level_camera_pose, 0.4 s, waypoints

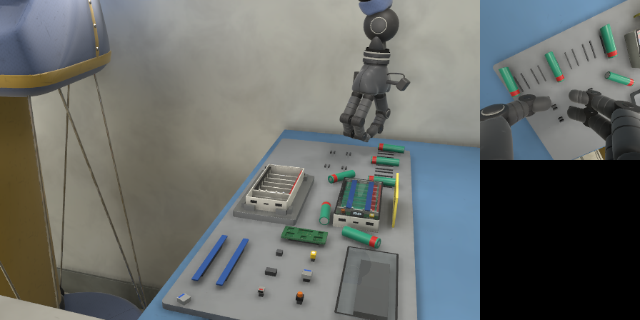R 304 364 1101, -5 100 -4, -72 -7 -70, 26, tips 0 -26 159, 15 23 160, -15 23 160. Base. Camera 433, 0 36 93, 100 0 0
R576591525495600496428493430026t500500500i500500500m500500500 B500500500

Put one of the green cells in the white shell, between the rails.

R597593541501600500457500410026
